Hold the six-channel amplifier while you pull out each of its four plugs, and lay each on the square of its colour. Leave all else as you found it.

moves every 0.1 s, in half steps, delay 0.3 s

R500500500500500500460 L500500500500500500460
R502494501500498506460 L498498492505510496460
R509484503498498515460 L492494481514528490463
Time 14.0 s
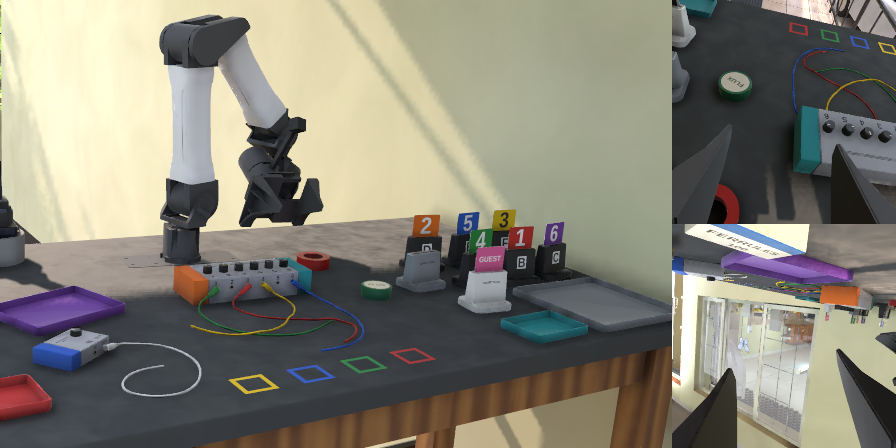C513 R379581554596526492500529596075 L496579619543542420413495451075

R515468508497496526461 L486490469523546485500
R519458507497494530500 L482490462527558479500
R521456508495494533500 L479492458528564477500
R524464511496492537500 L480492460530566474500
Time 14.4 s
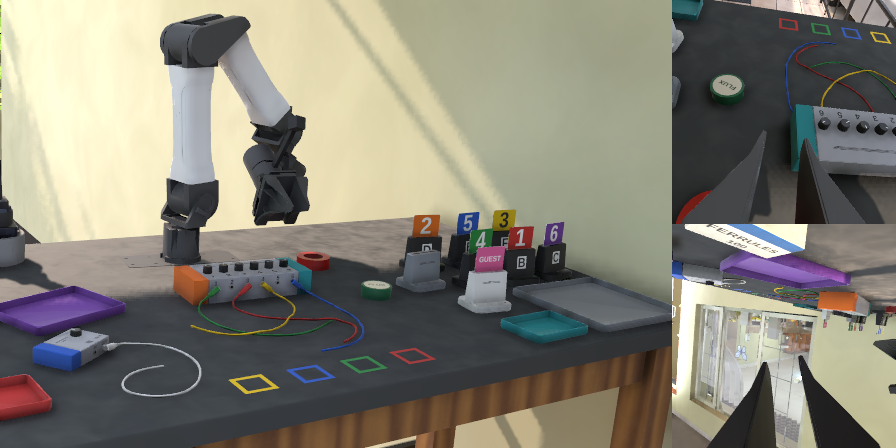C513 R380579555593536494496529596000 L494578616533546418406504465027

R526466511495492537500 L482494462528566477500
R528464510494492535500 L484496461528568475500
R533466513491488532500 L487496462526568475500
R540468515489486533500 L487498462526568475500
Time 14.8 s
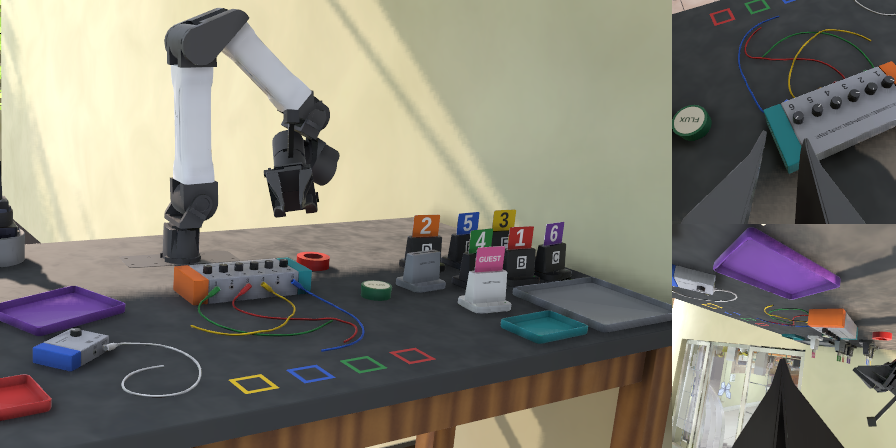C513 R385571556583556497484528595000 L491576608506559420403523510027

R547472517486482529500 L489498464526566475500
R556476521483476526500 L489498464526566475500
R568482525478468517500 L491498465528568475500
R581490532473458506500 L492500467528568475500
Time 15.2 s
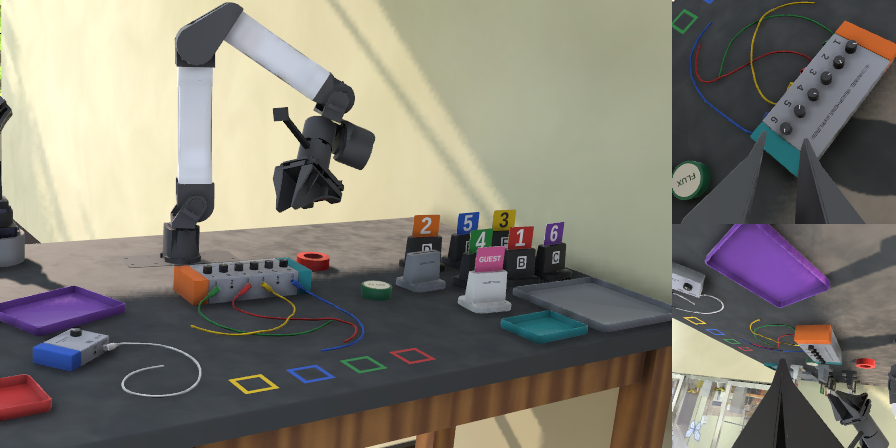C513 R393565559570572500469529591000 L488576600484573434423533555027

R584502535470452499500 L492502467527568473500
R584512537470450492500 L492504467525568474500
R586520537472450490500 L493504469525566474500
R591526539472448490500 L493506469525568474500
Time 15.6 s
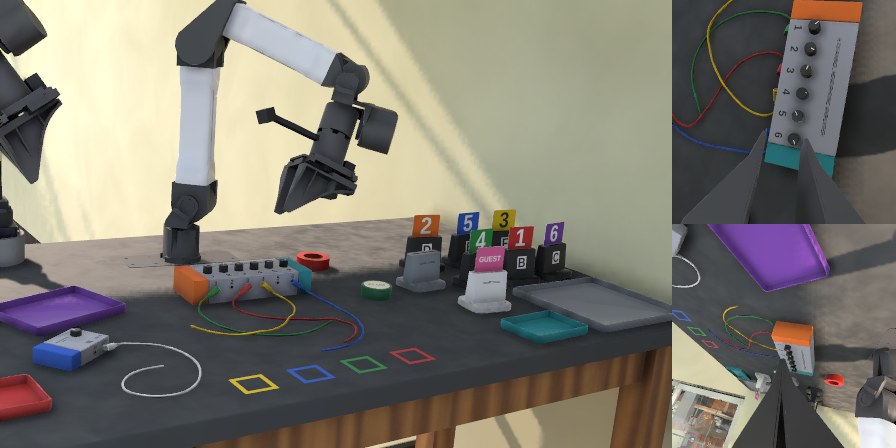C513 R407563565564576505446541573000 L487576594474587459462530588027

R592532541473448494500 L493508471525566474500
R592538543474448495500 L493510471525566474500
R595544544475450499500 L494514473525568474500
R594550543475450499500 L492518473525570474500
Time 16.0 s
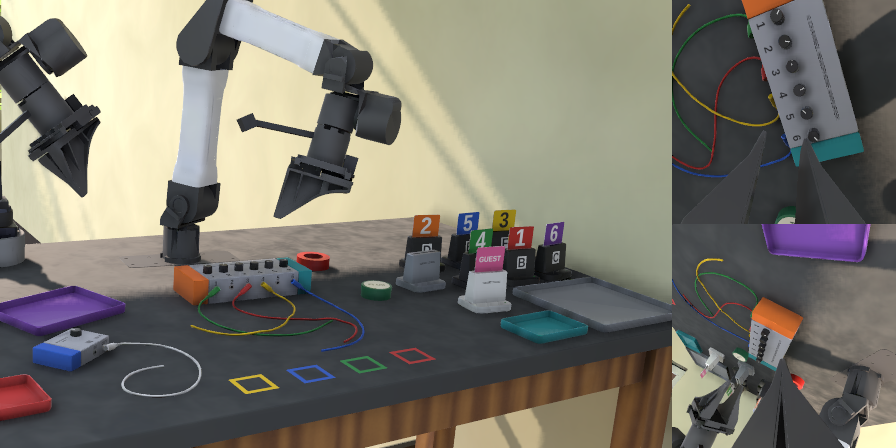C513 R423568571565575513428555542000 L485577587478597486509517598027

R592550541475452499500 L492524475525568474500
R589550540473450500500 L494530475525568472500
R585546539475452499500 L496534478522564475500
R576544538477456499500 L492538486522560477500
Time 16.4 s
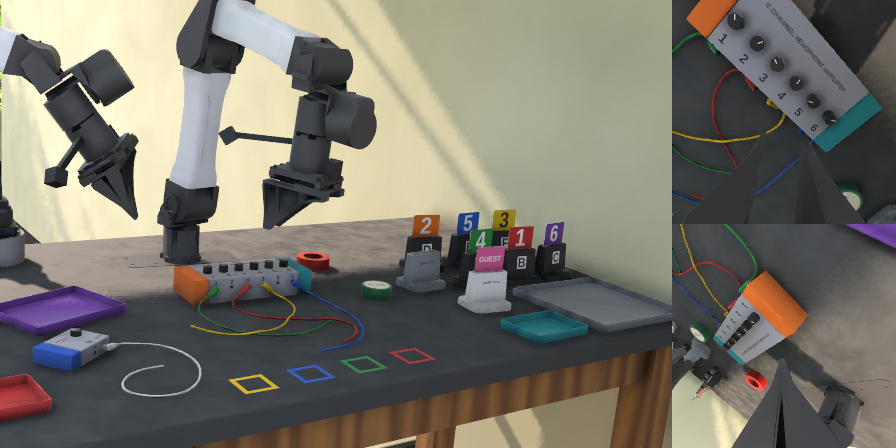C513 R441577579560577520420560507000 L484581583495599509553495584027

R562542531479464500500 L491536492519550482500
R543538525485472500500 L493528496515536487500
R524530518492482502500 L496520499510524491500
R510520512
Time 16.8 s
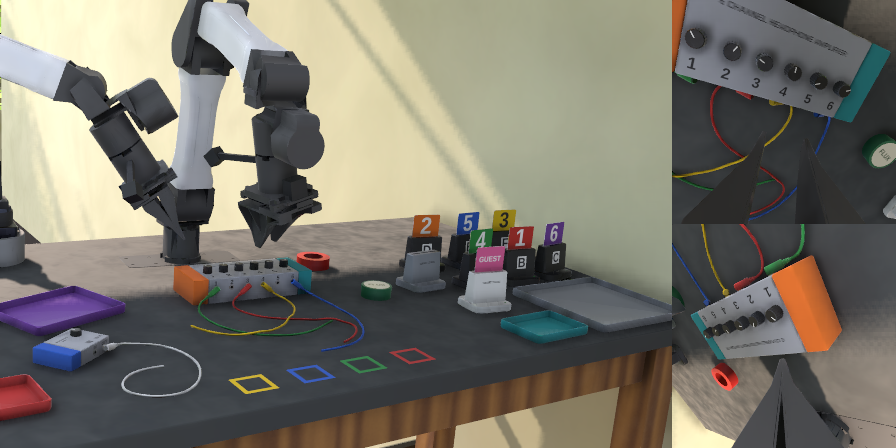C513 R456584585556580523424561475000 L483587579517597519579474556027

R504512507499496502500
R502508506
hold
R503520510499498496500
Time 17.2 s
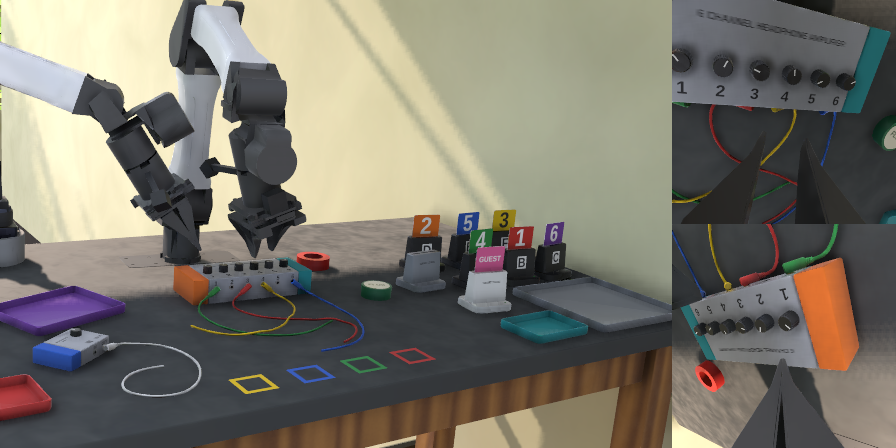C513 R459586586554580524427559467000 L482589579523595521583470548027

R504538513500496487500
R495558512500496492500 L502508499502502501500
R479564506499496504500 L504514499504502501500
R475558506500498513500 L503522497507502502500
R457582505499498523500 L506524498507502502500
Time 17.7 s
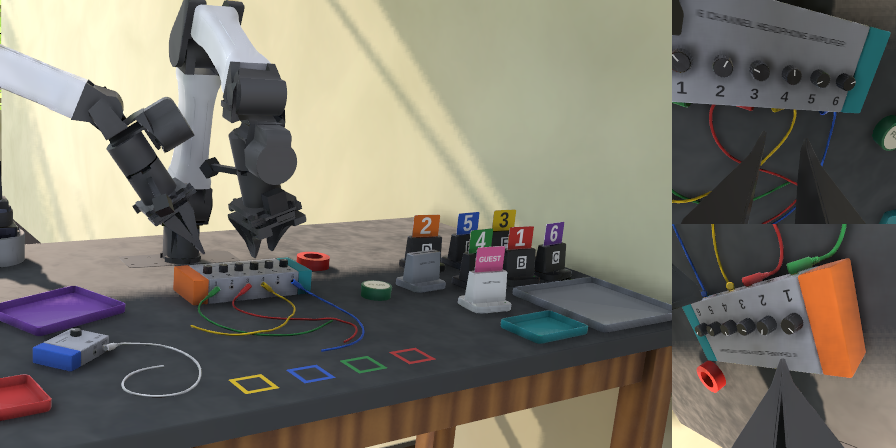C513 R460592587558578525430563467000 L482589579523595521583470548027

R442606503498498534500 L505524496507502502500
R427626501498498542500 L505524496507502502500
R421634501497498547500 L508520498
R421634501 L505510496502502501500
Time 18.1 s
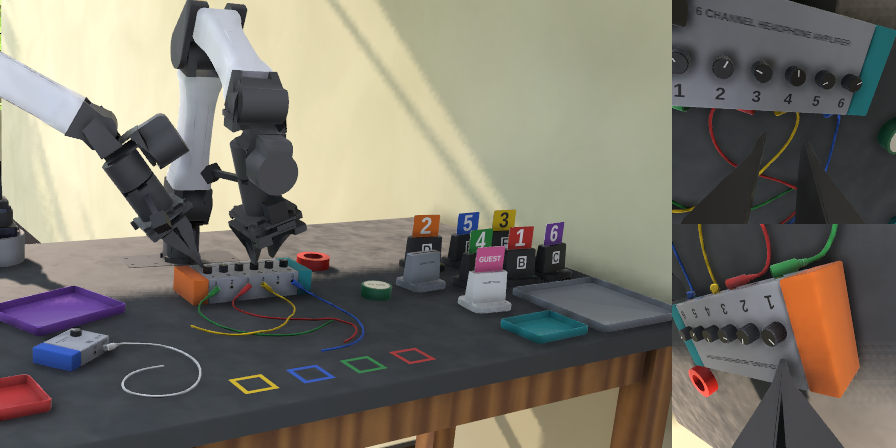C513 R460594588559577525431564467000 L483592578522595524583469546027

hold
R420634499
hold
hold
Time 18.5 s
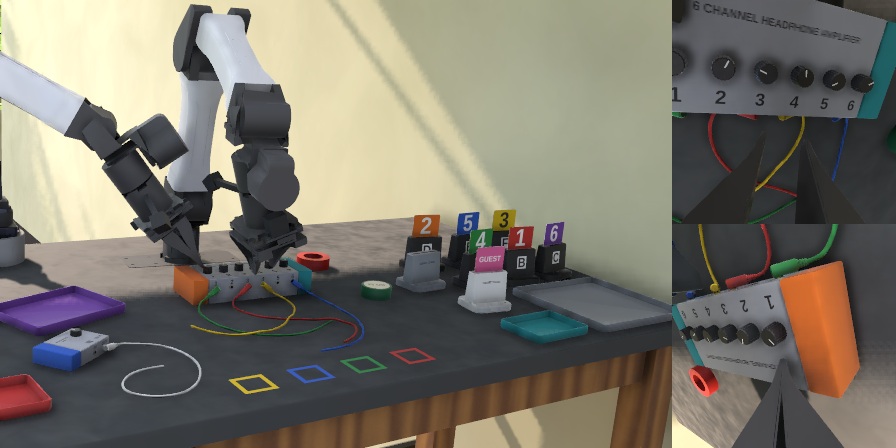C513 R460594588559576526431565467000 L483595578520594526584469545027

R419636502496498549500 L507514502498500499500
R417640502497498551500 L511530509494500495500
R413642503497498553500 L512536517494500495500
R411646504 L509528522
R409646504498498555500 L508520520495500497500
L508518519
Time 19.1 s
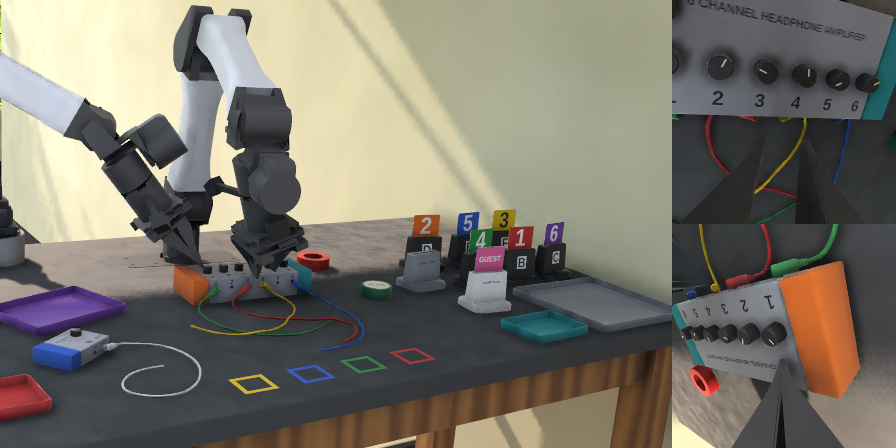C513 R460594588559576526431564467000 L484599579522595524583469546027

L505514515
L502508512502500499489
L499502511
L499500511504500499490
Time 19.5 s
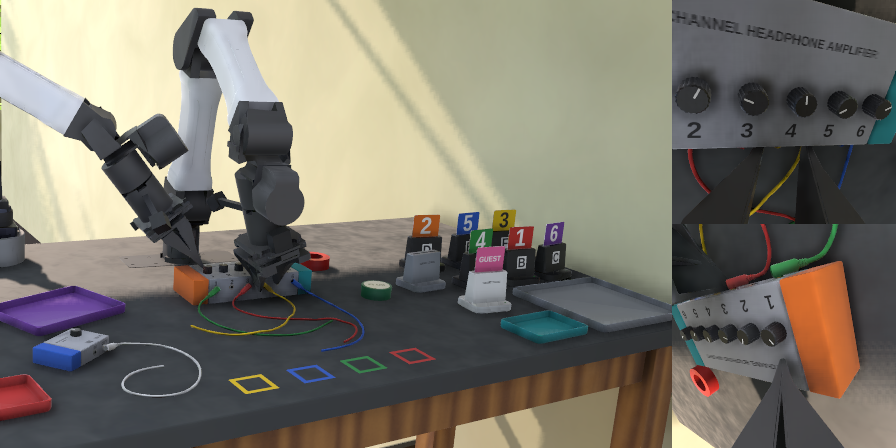C513 R460594588559577526431564467000 L485603582523595521583470547027

L498500509
hold
L500500508
L500500508503500497497
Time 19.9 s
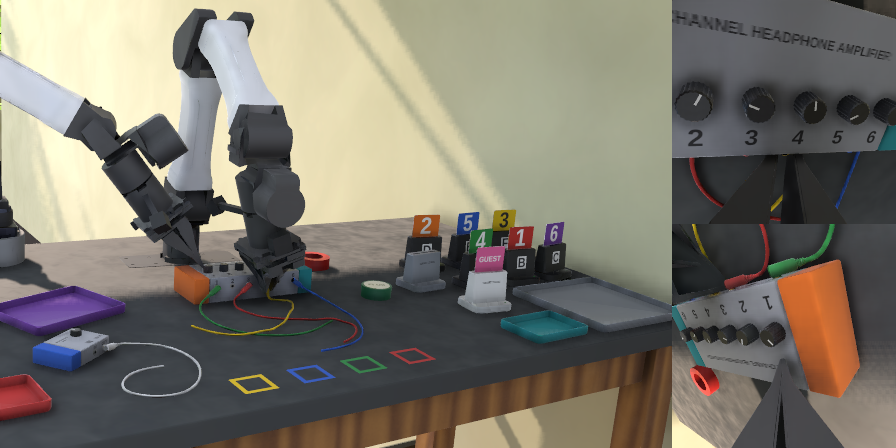C513 R460594589559576526431565467000 L485604582522595521583470547007

hold
hold
L524506474491500490500
L545514441478500484500
L559514417468500478500
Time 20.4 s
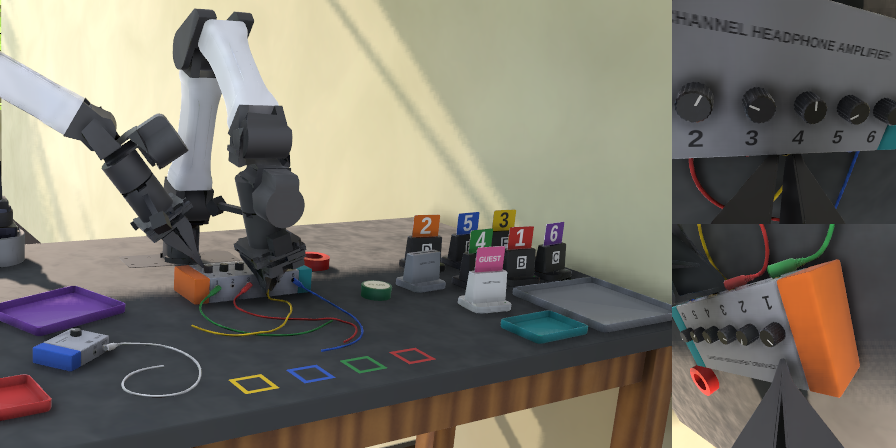C513 R460594589559576526431565467000 L485604581522595521583470547007

L569514398458500473500
L582512383450502471500
L590508370441502472500
L599506364436502474500
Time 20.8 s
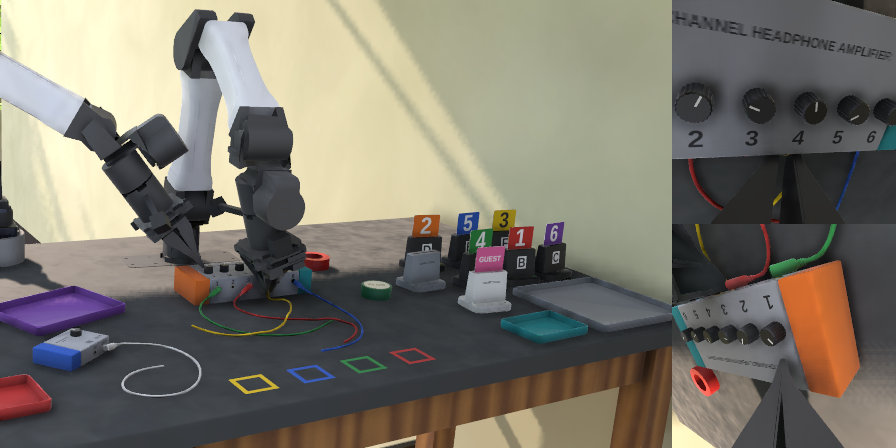C513 R460594588559576526431565467000 L485605581522595521583470548007

L604504360433504472500
L604502360434504468500
hold
hold
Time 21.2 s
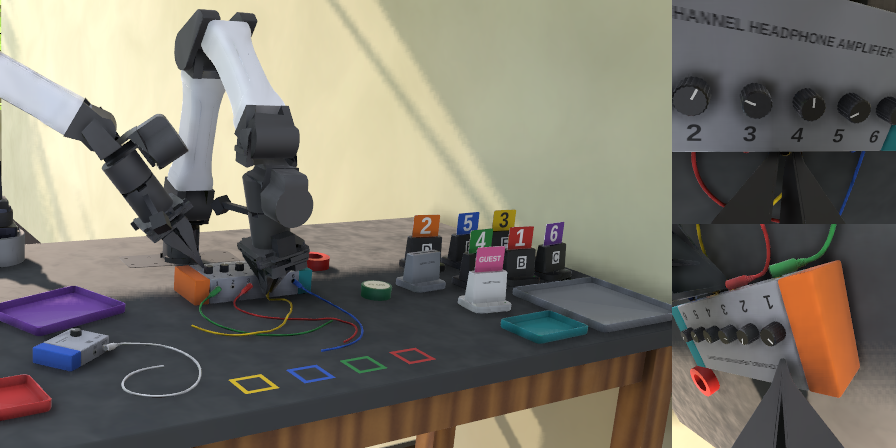C513 R460594588559576526431565467000 L486605580515597516585479548007

L580510398459500468500
L560518428472500477500
L568522415467500474500
L583522395459500468500
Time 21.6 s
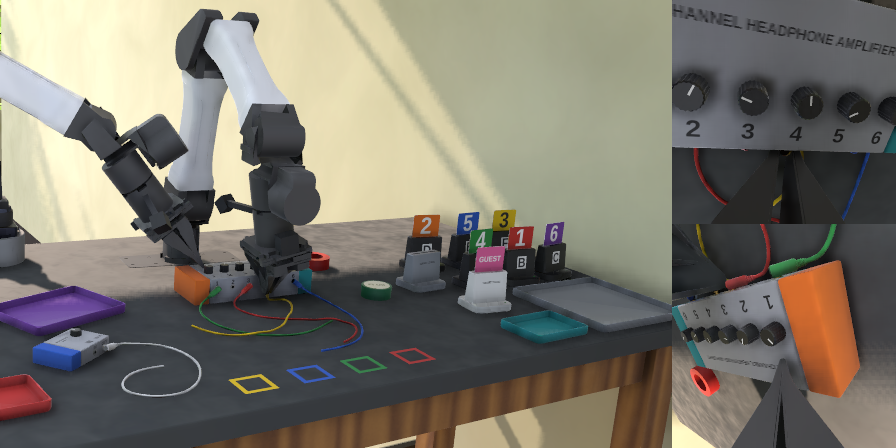C513 R460594588559576526431565467000 L485605580513598515585481549007

L595520379450502467500
L604518368442502467500
L611516362434504470500
L618514360432506468500
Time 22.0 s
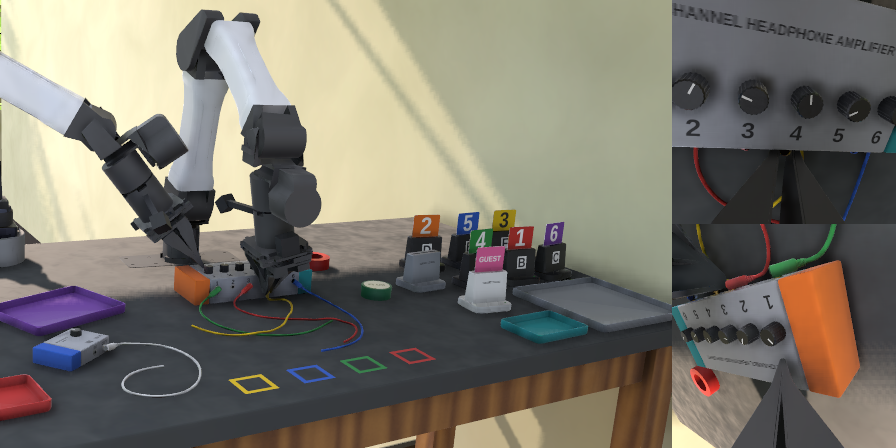C513 R460594588559576526431565467000 L485605580512598516585481548007

L616512365437504465500
L614512365
hold
hold
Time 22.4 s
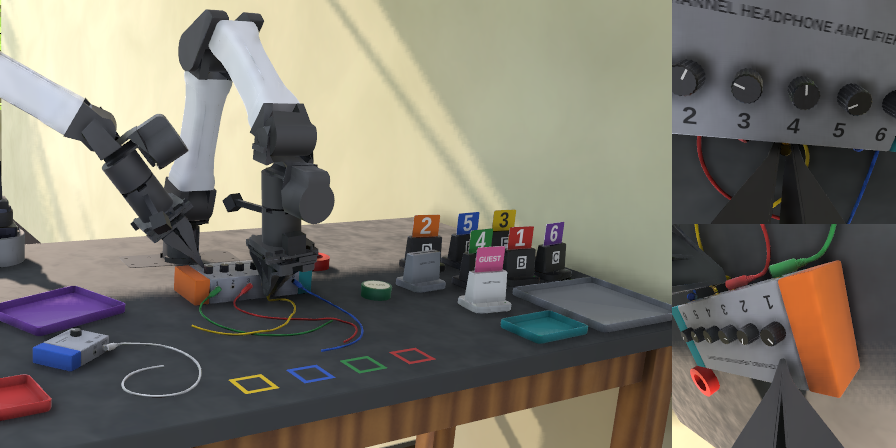C513 R460594588559576526431565467000 L486605579505599509587491549007

L588518402461502468500
L568524427474502476500
L579528416469502472500
L593528394457502463500
L603526377453500454500
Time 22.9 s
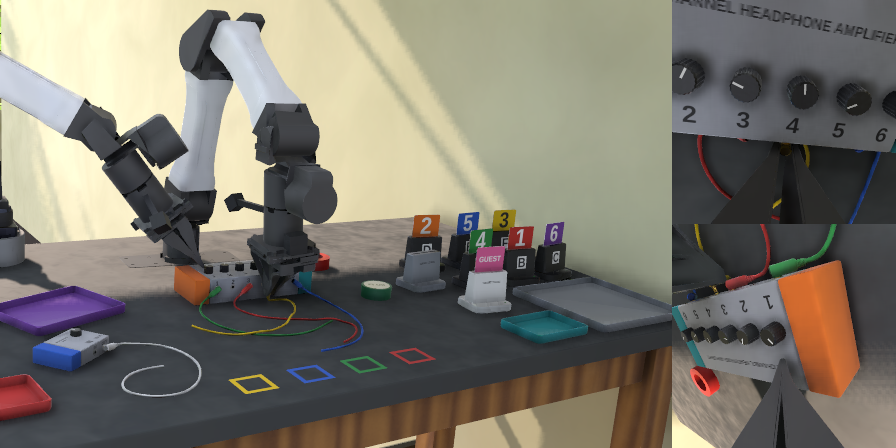C513 R460594588559576526431565467000 L486605579503599511587492549007

L608522365450498446500
L609522356450496438500
L607522351449496436500
L607520351446496439500
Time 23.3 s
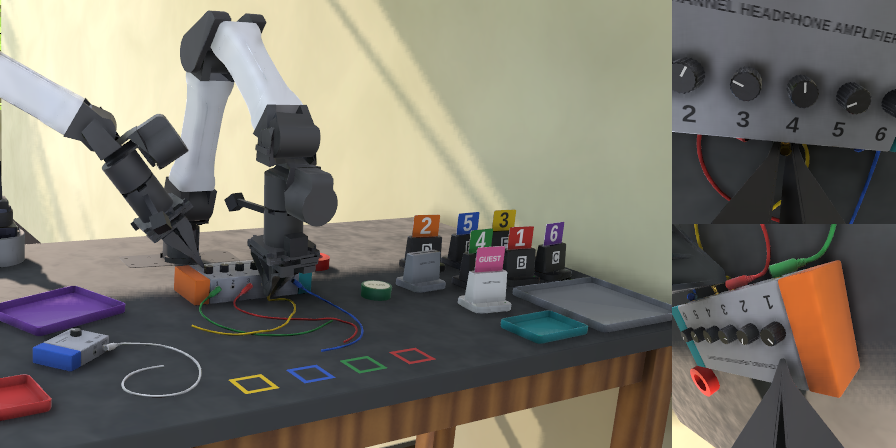C513 R460594588559576526431565467000 L486605579506599512586489549007

hold
hold
L570516385
hold
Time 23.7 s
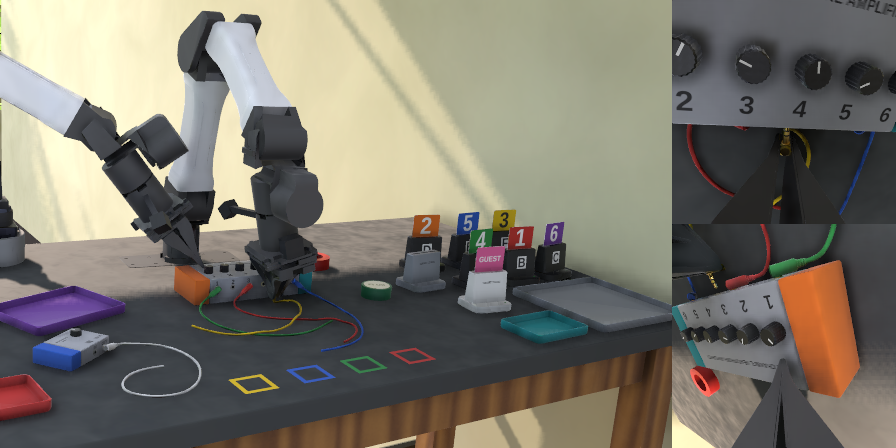C513 R460594588559576526431565467000 L491606574522597511583475549007

hold
hold
L531502438474500489500
L510484472488502495500
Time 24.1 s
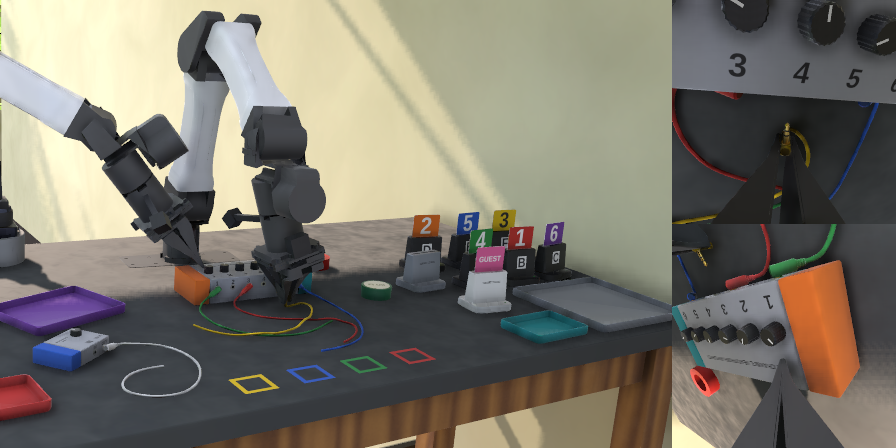C513 R460594588559576526431565467000 L493606573526596509582473550007

L506458473489512493500
L508426472485522486500
L505386467483534480500
L500360471487540477500
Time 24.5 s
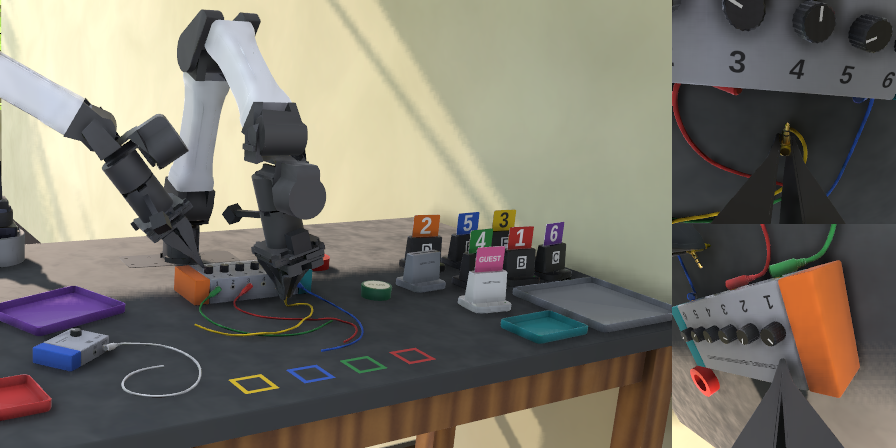C513 R460594588559576526431565467000 L492603573525596510584473547007

L490354474492544475500
L482358474494546475500
L473368464494550475500
L467372452492552473500
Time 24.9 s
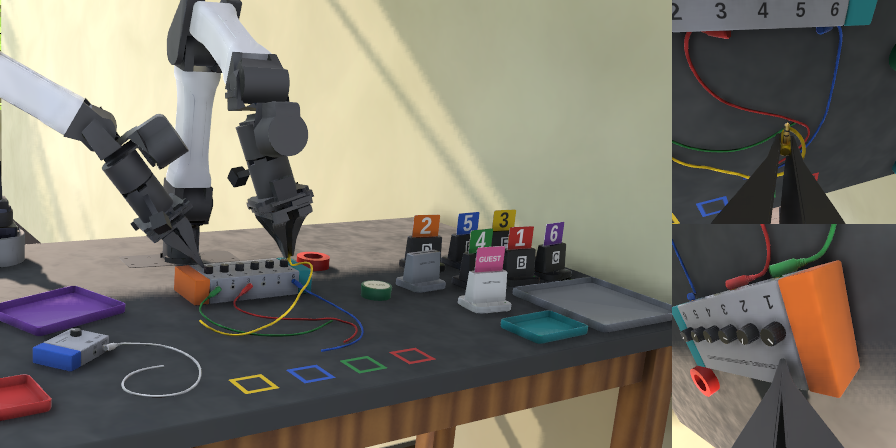C513 R460594588559576526431565467000 L492580567539592494589465528007

L453382435489556472500
L445398421488558474500
L434422407487560477500
L431446396485558479500
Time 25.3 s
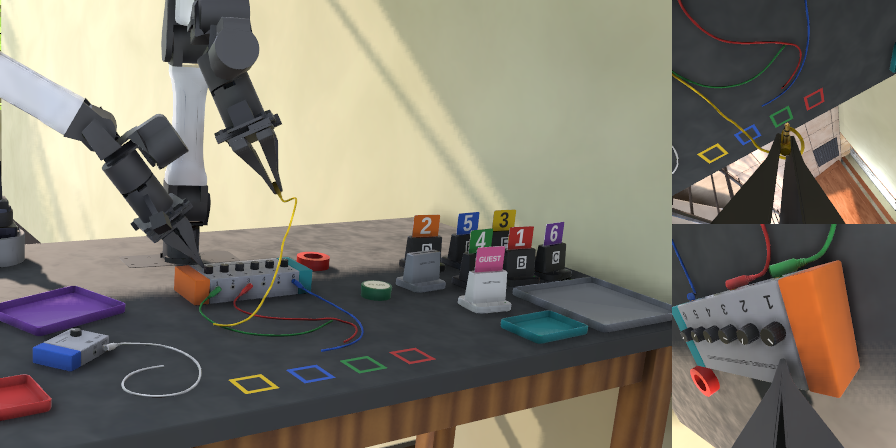C513 R460594588559576526431565467000 L485557557548584474587450499007

L427476384486558481500
L430500379486556481500
L436528377488558483500
L446556385493558483500
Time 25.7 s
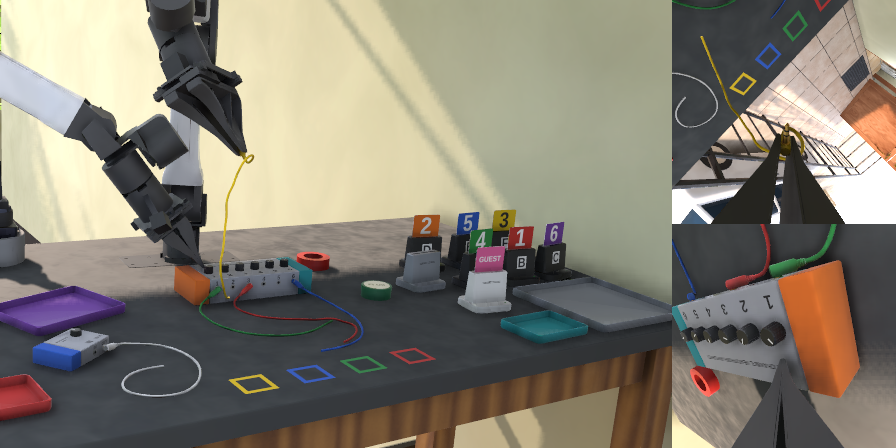C513 R460594588559576526431565467000 L472546538543574449573438472007

L473586395499556482500
L499604408501552481500
L527612429502546480500
L553614446502540480500
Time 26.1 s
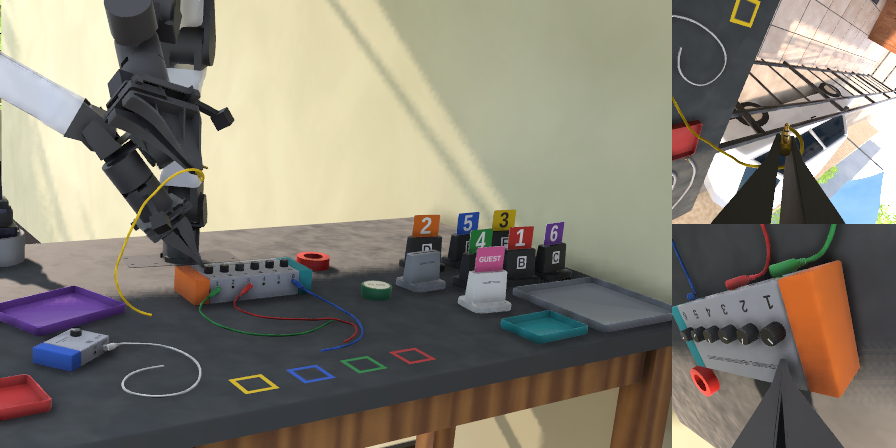C513 R460594588559576526431565467000 L463554516528566430550428453007

L572614462503536482500
L577614471501534483500
L573606478500530485500
L566598482500526487500
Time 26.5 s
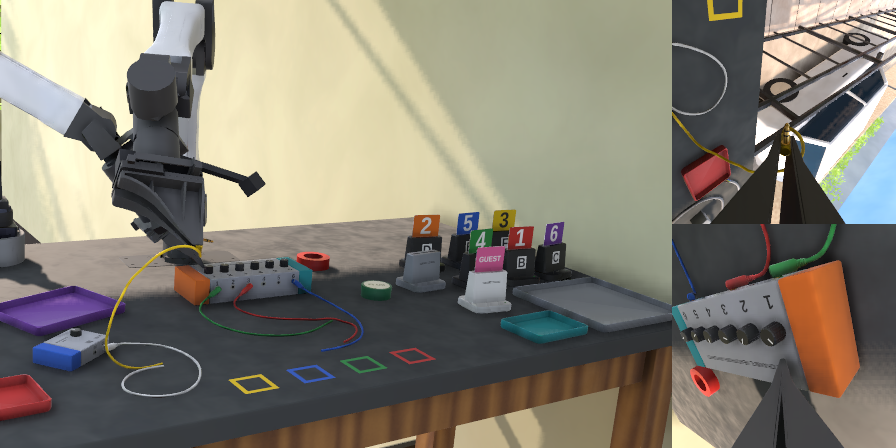C513 R460594588559576526431565467000 L471575504515563424525423441007

L552580486500522492500
L536558493500514494500
L520536498501508496500
hold
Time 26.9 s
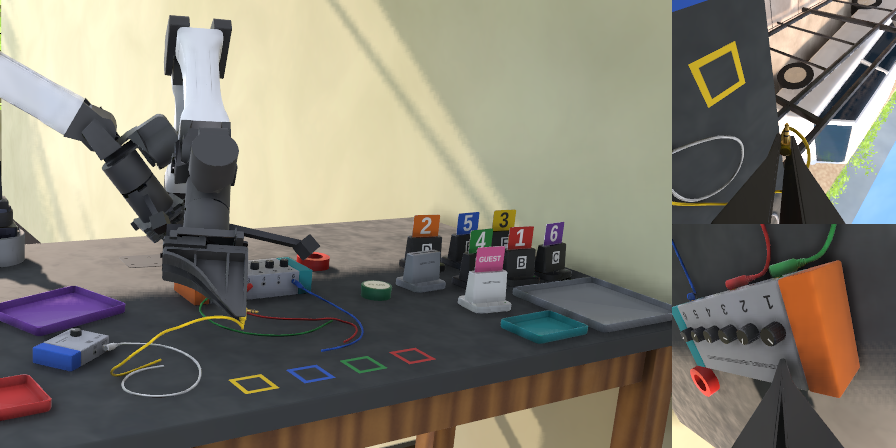C513 R460594588559576526431565467000 L483592500507562421507421439007

hold
hold
L499536502
L498560501502500501500
